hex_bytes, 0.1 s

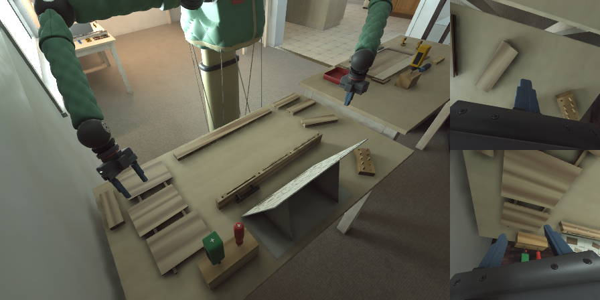R -339 585 456, 39 87 -30, 42 12 90, 70. L 553 630 946, 0 100 0, 59 0 -81, 0. Base. Camera 782, -5 69 72, 100 7 0

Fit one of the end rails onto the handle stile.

92F7DB7F88407CA8A65D9800800800800800800FF9800800800
